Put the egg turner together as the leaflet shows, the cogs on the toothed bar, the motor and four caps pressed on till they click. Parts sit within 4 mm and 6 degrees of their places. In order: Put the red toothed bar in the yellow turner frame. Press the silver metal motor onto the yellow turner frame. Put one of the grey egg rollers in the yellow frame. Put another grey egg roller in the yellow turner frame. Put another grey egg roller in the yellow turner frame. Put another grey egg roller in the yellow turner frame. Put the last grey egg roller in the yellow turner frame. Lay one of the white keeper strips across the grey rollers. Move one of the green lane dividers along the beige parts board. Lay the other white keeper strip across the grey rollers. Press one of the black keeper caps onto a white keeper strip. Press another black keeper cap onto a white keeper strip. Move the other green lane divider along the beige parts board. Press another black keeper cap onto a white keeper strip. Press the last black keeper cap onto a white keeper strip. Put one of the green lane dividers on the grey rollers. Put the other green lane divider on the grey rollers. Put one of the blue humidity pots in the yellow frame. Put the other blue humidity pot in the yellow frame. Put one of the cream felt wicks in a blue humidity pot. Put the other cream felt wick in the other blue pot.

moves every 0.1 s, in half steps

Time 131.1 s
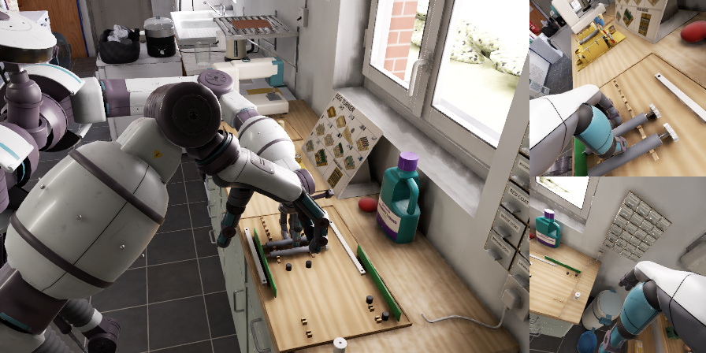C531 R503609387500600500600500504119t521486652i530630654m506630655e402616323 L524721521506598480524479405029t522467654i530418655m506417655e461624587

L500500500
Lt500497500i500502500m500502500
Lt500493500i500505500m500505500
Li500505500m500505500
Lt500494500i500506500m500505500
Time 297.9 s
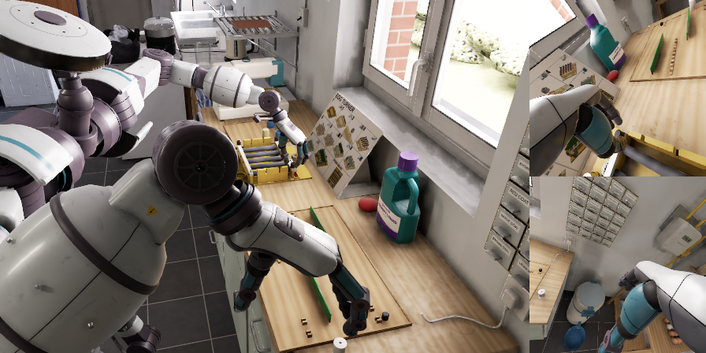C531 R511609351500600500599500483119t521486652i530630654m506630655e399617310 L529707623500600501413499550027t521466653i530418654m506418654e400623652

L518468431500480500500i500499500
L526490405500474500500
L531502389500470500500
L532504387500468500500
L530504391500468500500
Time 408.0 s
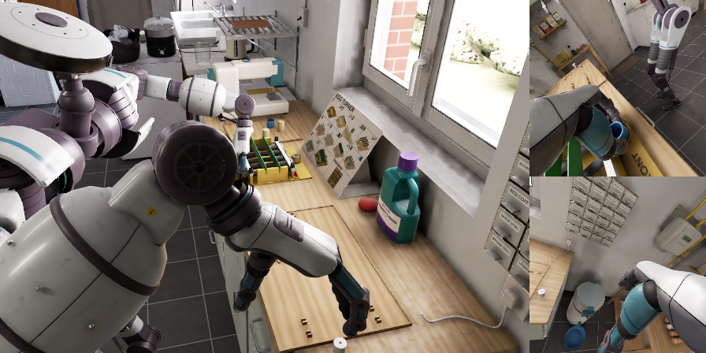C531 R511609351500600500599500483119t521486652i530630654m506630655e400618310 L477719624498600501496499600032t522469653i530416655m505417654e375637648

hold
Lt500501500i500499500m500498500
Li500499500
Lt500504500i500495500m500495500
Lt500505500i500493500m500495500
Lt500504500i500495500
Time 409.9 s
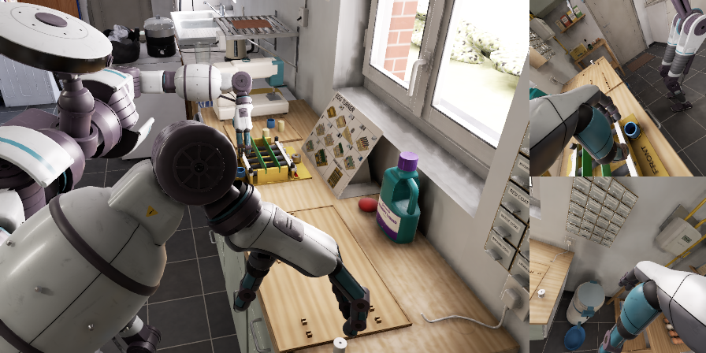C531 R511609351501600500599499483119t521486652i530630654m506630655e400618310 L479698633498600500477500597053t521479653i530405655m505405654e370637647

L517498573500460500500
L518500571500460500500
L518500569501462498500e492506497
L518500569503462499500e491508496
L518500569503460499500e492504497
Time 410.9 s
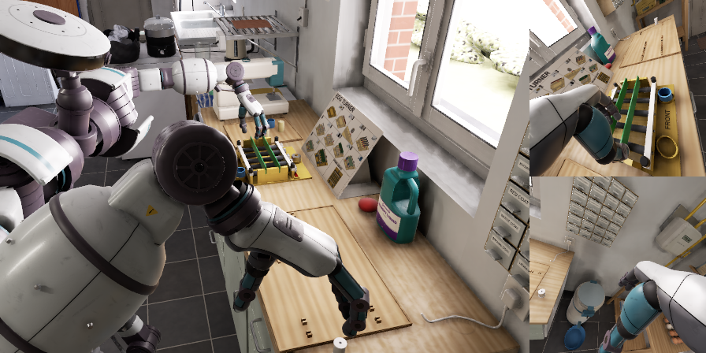C531 R511610351500600500599500483119t521486652i530630654m506630655e399617310 L488698670498600499420499560053t521479653i530405655m505405654e368637647

L518500569501460498500e504504500
L518500569501460498500
L517502570503460499500
L519498570504460498500
L518500569503460499500
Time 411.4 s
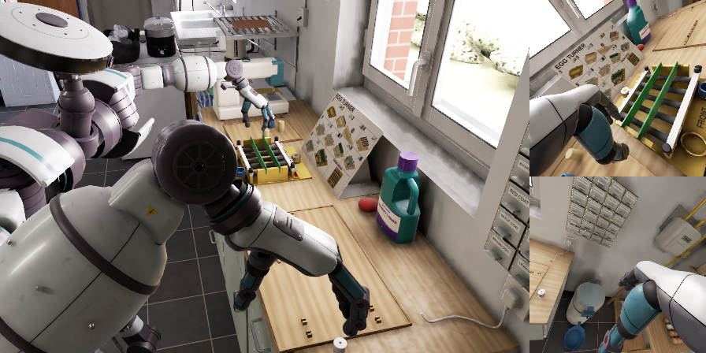C531 R511609351501600500599500483119t521486652i530630654m506630655e400618310 L493698688498600499404499527053t521479653i530405655m505405654e371636648

L518500569503462499500
L519500570503462499500e517494504
L519502570503460499500
L518502569503460499500
L518500569503460499500
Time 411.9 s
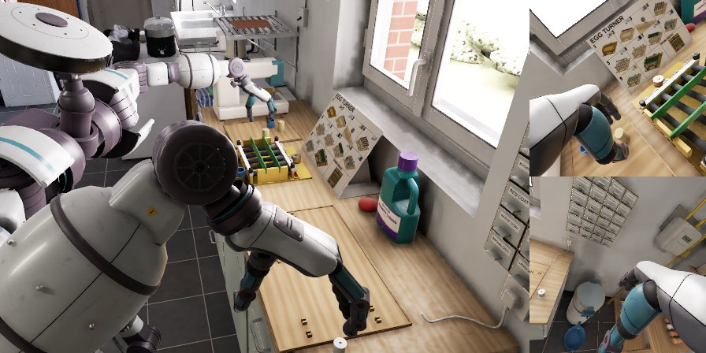C531 R511609351500600500599500483119t521486652i530630654m506630655e400618310 L497698705498600498400498493053t521479653i530405655m505405654e376633649

L518500569504460498500
L518500569504462498500
L518502569503462499500
L519502570503460499500e537486505
Re500500500 L519502570503460499500e544486505
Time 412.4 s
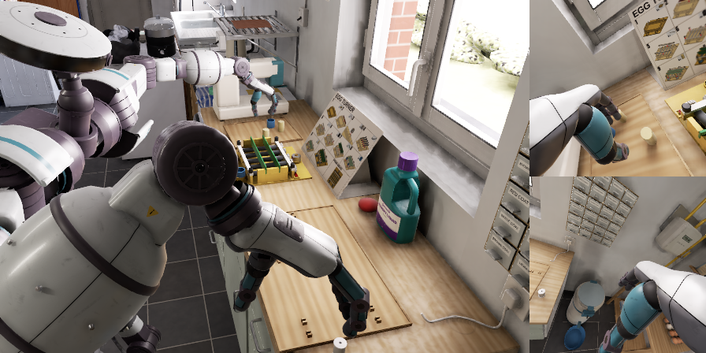C531 R511609351501600500599500483119t521486652i530630654m506630655e400617310 L502698723500600498409499459053t521479653i530405655m505405654e385628651

L519500570503460499500e546484503
L518508569503460502500
L523506565503462499500
L516538553504470500500
L510558540504478500500
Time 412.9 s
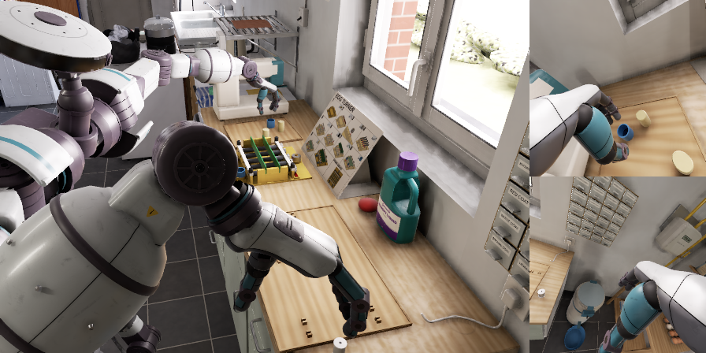C531 R511609351500600500599500483119t521486652i530630654m506630655e399617310 L506703739500600499426499433053t521479653i530405655m505405654e400624652

L506554520503488499500
L502538508
L499518502
L498506499502500501500
hold
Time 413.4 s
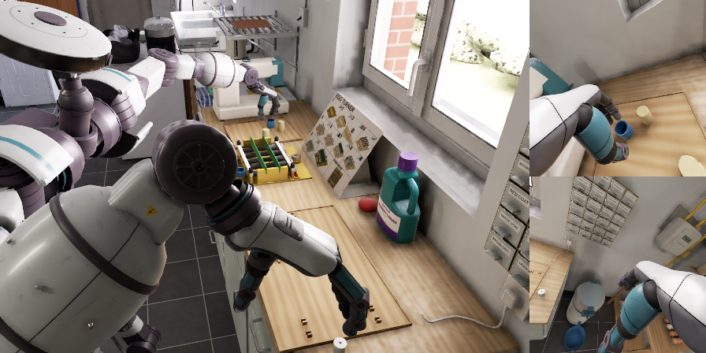C531 R511609351501600500599500483119t521486652i530630654m506630655e399617310 L506709741500600500428500430053t521479653i530405655m505405654e405623651

hold
hold
hold
hold
L504504505500498500500
L509510508500494500500
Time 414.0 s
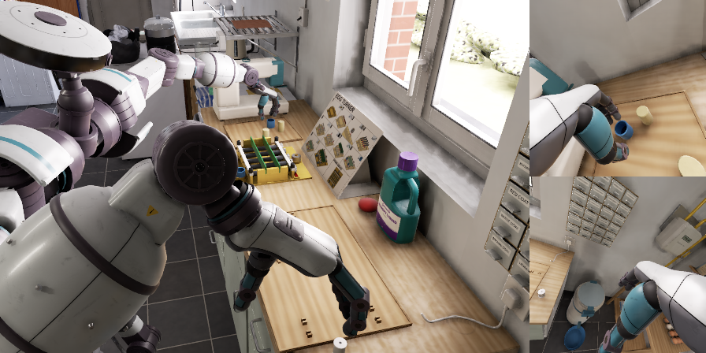C531 R511609351500600500599500483119t521486652i530630654m506630655e399617310 L506710741500600500429500430053t521479653i530405655m505405654e406623651

L517518514500490500500
L520526517500488500500
L517530514500490500500
L511532509
L504528505503498499500
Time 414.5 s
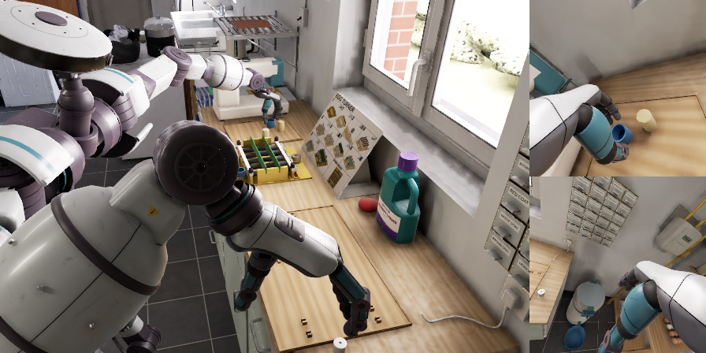C531 R511609351500600500599500483119t521486652i530630654m506630655e399617310 L510716744500600499434499425053t521479653i530405655m505405654e418622650

L499520502
L498510499
L500504500
hold
Lt500498500i500502500m500501500
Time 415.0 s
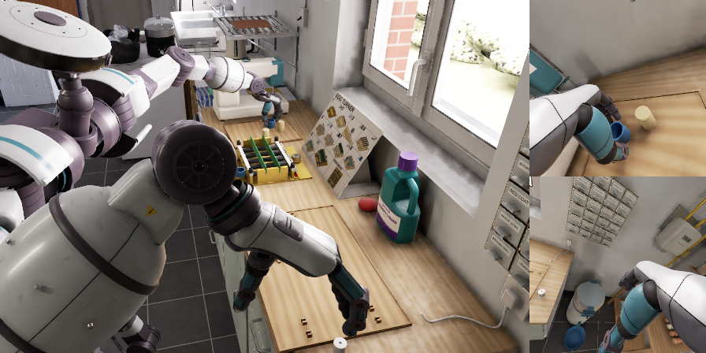C531 R511609351500600500599500483119t521486652i530630654m506630655e399617310 L510719745500600500435500424053t521479653i530405655m505405654e419622649

Lt500494500i500505500m500505500
Li500505500
Li500506500m500505500
Lt500497500i500506500m500505500
Lt500497500i500506500
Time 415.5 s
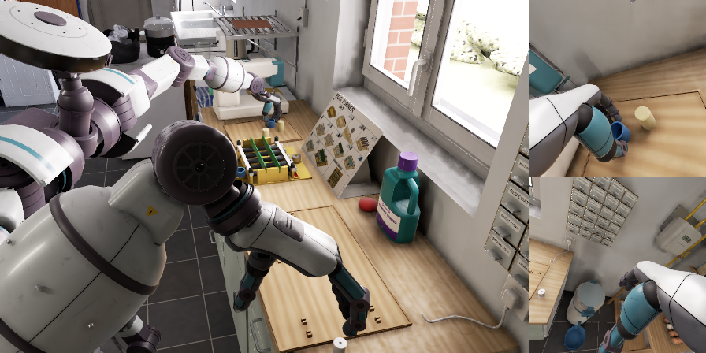C531 R511609351500600500599500483119t521486652i530630654m506630655e399617310 L510719745500600500435500424041t521473653i530413655m505411654e419622649

Lt500497500i500506500m500505500
Lt500496500i500506500m500504500
Lt500501500i500501500m500505500
Lm500505500
Lm500505500
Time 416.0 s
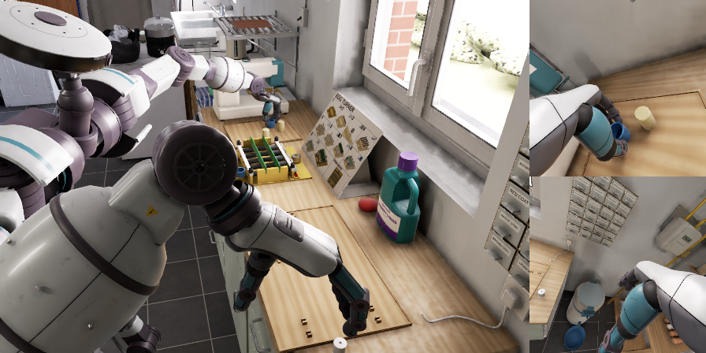C531 R511609351500600500599500483119t521486652i530630654m506630655e399617310 L510719745500600500435500424035t521473653i530417655m505418654e419622649

Lt500496499i500504499m501500500
Lt501488498i499508498m501501499
L500498500t501487498
L500490500t501487498i499508498m500503499
L499476497t501487498i500509498m500504499
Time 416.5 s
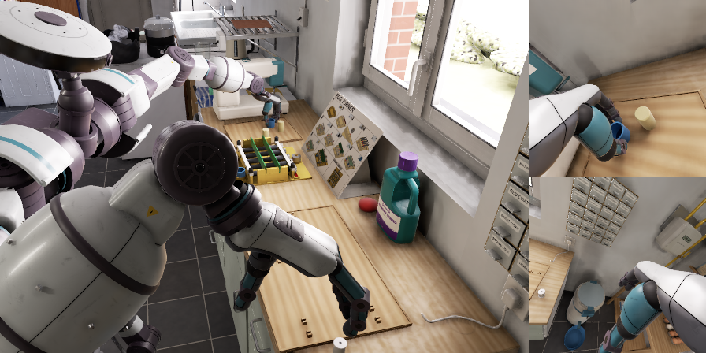C531 R511609351500600500599500483119t521486652i530630654m506630655e399617310 L510718745500600500435500424031t521470653i530418655m506418654e419622649

L497454493498502499500
L489438488500508500500
Re498500499 L474448474500520500500e424498511
L461472458500532500500t501485497i499510497m500504498
L453488451499538502500t502484496i499512497m500505498
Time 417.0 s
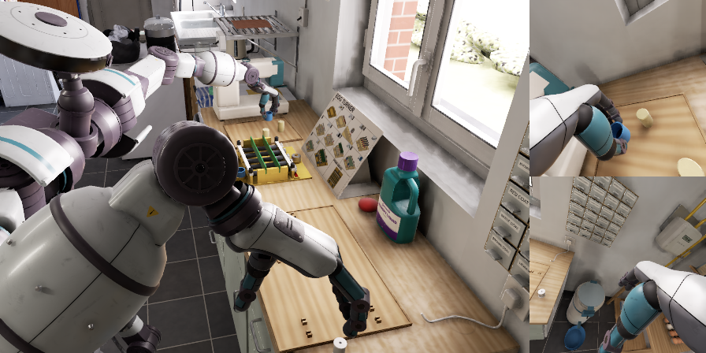C531 R511610351500600500599500483119t521486652i530630654m506630655e399617310 L506707739500600501425500433031t521470653i530418655m506419654e403622651

L455494447498538499500t502482496i500513497
L455496447497538501500
L454498446497540501500i500513496
L454496446496540500500
L454498446496538500500
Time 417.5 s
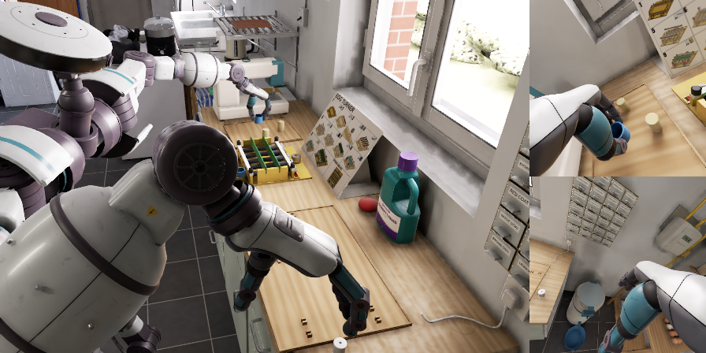C531 R511609351500600500599500483119t521486652i530630654m506630655e399617310 L494705726500600501407500463030t521470653i531419655m506419654e382625651

L454496446496538500500e443530489
L455496447497540501500
L455498447497540501500
L456496446497538501500
L455498447497538501500
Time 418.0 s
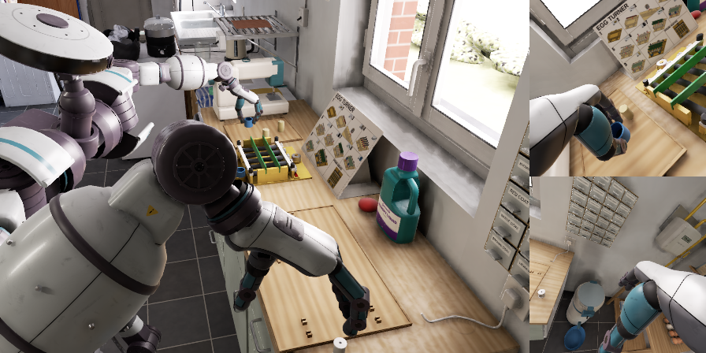C531 R511609351501600500599500483119t521486652i530630654m506630655e400618310 L483704712500600501400500496030t521470653i531419655m506419654e368631648

L457496448497540501500
L460496448497540501500
L462498449497538501500
L467498448497538501500
L469496449496538502500
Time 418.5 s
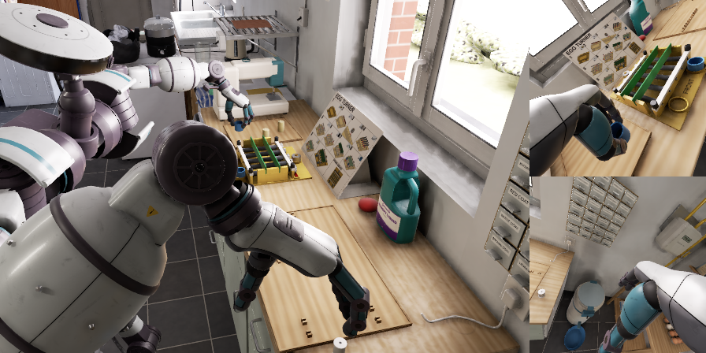C531 R511609351500600500599500483119t521486652i530630654m506630655e400618310 L472703699501600501404500530030t521470653i531419655m506419654e359635645

L472496451496540502500
L474498452497540501500e495512497
L478498453497540501500
L483498453497538501500
L485496453496538502500t503482495
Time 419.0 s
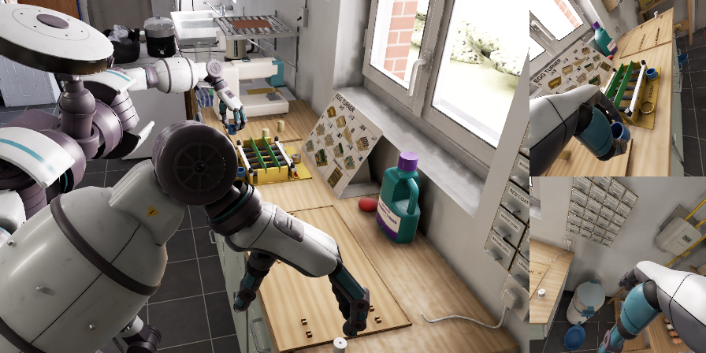C531 R511609351500600500599500483119t521486652i530630654m506630655e400618310 L466701687501600501420500560030t521470653i531419655m506419654e356637644

L487496454498538503500
L493496455499540502500
L498498456499540502500
L501498458497538501500
L503496459496538502500
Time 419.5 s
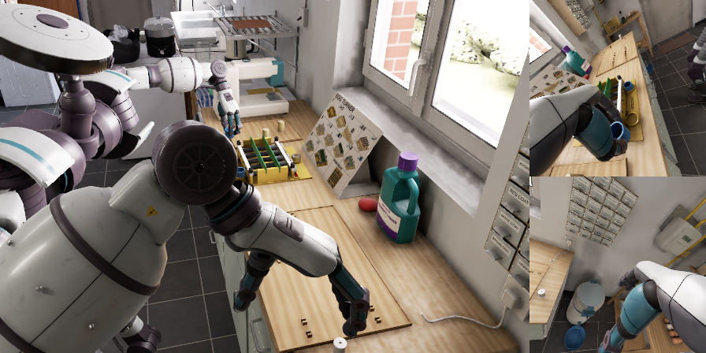C531 R511609351500600500599500483119t521486652i530630654m506630655e400618310 L464700676501600501445500584030t521470653i531419655m506419654e359635645

L505496458499540502500
L508496458499540502500e530498510
L507496459499538502500t503485497i499511497
L506498461499538502500t503483496i499512496
L504518460499538502500t503485497i499511497
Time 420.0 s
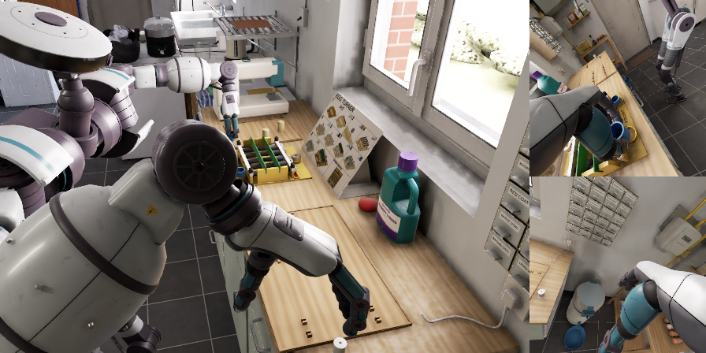C531 R511609351500600500599500483119t521486652i530630654m506630655e399617310 L465699666500600500477500597030t522470653i531419655m506419654e365634647

L506536461499534502500t502488498i499509498m500503499
L505558474499524502500t502486497i499510497
L503568488500514500500t502487497e519510503
L500558496
L501536498t502485497i499511497m501504499
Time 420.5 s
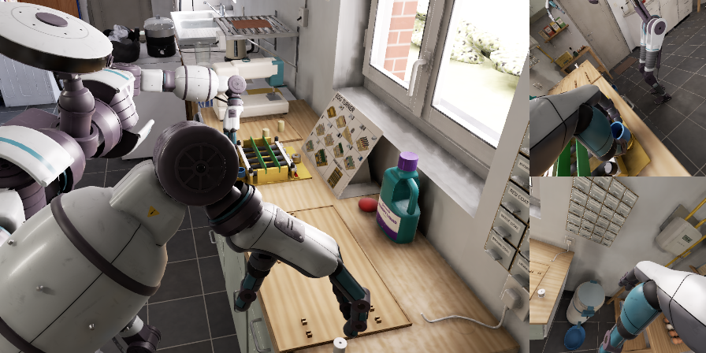C531 R511610351500600500599500483119t521486652i530630654m506630655e400617310 L466712660500600500496500600031t522470653i530419654m505419654e370635648

L500516500t502483497i499512497
L500504500500500500500t501487498i500509498m500503499
hold
hold
hold
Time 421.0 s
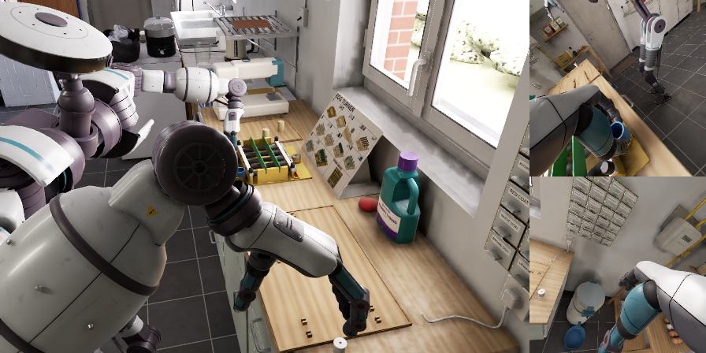C531 R511609351500600500599500483119t521486652i530630654m506630655e399617310 L466714660500600500496500600031t522470653i530418655m505419654e371635648

hold
hold
L502500501
L507502500
L512504500502500501500
L510506499
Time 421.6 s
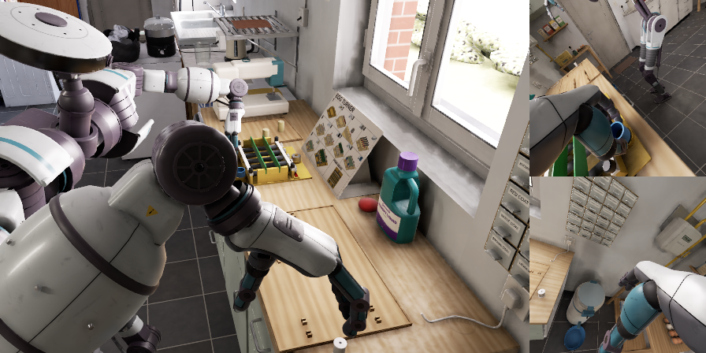C531 R511609351500600500599500483119t521486652i530630654m506630655e399617310 L468715660499600501496499600031t522470653i530418655m505419654e372634648

L506508502
L503510502
L502510501500500500500
L500510500
L500510500
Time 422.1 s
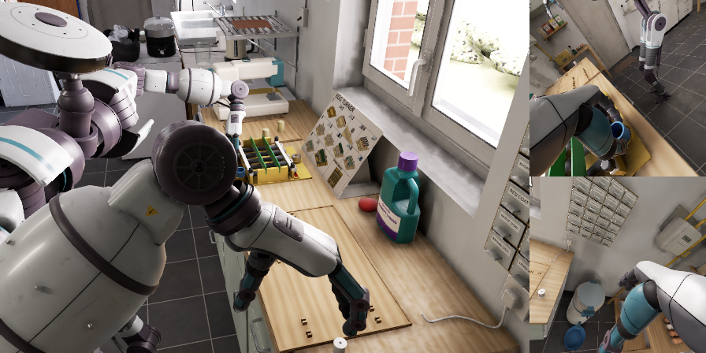C531 R511609351500600500599500483119t521486652i530630654m506630655e399617310 L468717660499600501496499600031t522470653i531418655m505419654e374634649

L500500500t501485497i499512497m501504499
Lt501488497i499510497m501503499
hold
L500500500
hold
